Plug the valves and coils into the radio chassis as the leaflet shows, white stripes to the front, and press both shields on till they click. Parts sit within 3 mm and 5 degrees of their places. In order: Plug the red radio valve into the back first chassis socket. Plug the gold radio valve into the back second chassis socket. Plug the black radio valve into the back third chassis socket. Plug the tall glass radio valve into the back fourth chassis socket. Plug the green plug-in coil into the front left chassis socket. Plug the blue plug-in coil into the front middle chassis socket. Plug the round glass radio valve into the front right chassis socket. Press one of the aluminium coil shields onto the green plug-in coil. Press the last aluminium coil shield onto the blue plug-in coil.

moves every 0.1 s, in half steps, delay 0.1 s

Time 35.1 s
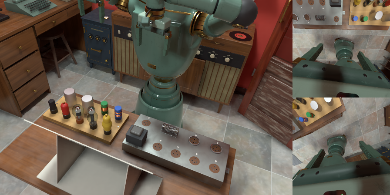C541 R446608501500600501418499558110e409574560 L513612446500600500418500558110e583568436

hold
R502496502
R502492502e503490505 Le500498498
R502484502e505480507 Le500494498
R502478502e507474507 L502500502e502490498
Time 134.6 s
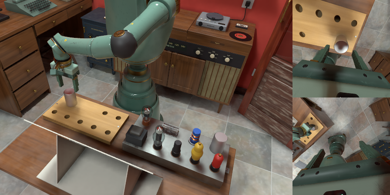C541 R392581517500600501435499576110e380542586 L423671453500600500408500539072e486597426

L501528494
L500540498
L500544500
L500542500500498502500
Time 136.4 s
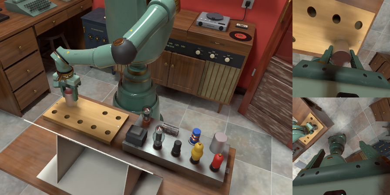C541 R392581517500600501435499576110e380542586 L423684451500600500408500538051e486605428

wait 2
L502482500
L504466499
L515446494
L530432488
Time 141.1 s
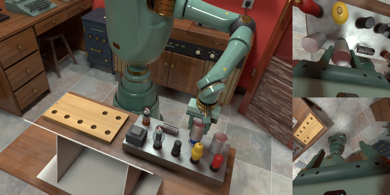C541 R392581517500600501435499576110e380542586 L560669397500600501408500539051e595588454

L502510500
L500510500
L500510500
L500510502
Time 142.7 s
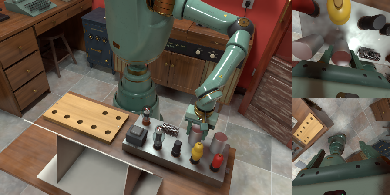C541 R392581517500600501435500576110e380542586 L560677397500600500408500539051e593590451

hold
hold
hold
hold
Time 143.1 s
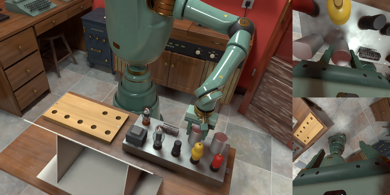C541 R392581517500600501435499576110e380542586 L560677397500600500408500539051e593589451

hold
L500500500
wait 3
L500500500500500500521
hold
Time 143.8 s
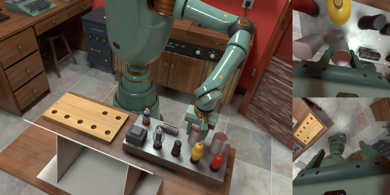C541 R392581517500600501435499576110e380542586 L560677397500600500408500539053e593589451

hold
hold
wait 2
L500488500
L500472500
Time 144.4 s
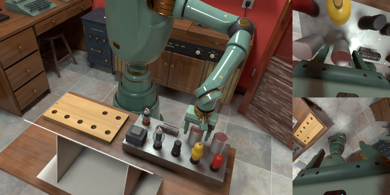C541 R392581517500600501435499576110e380542586 L560677397500600500408500539072e593589451

L500446502
L501424504e515490522
Re500500500 L504414511e516488529
L509416522e519482537
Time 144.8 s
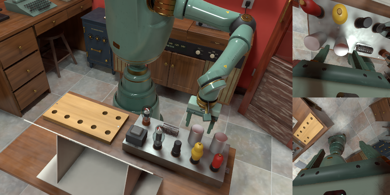C541 R392581517500600501435499576110e380542586 L561661398500600500408500539072e597587457

L516426539e521478546
L521442550e522482554
L520462545e517490547
L513480532e510492530
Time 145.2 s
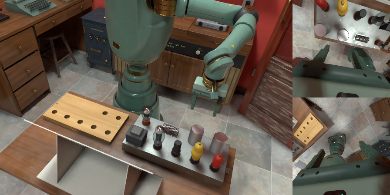C541 R392581517500600501435499576110e380542586 L564649406500600499408501539072e600583465

L506492515e504492513
Le501500504
hold
hold
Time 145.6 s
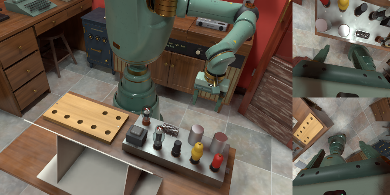C541 R392581517500600501435499576110e380542586 L565648409500600500408500539072e602583469

hold
hold
hold
hold
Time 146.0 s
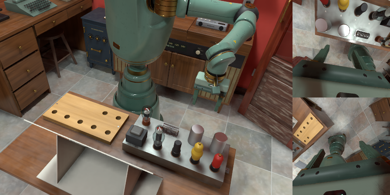C541 R392581517500600501435499576110e380542586 L565648409500600500408500539072e602583469

hold
hold
hold
hold
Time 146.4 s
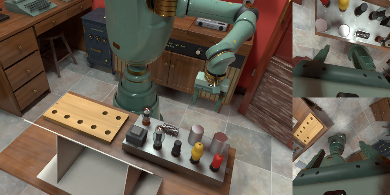C541 R392581517500600501435499576110e380542586 L565648409500600500408500539072e602583469

done
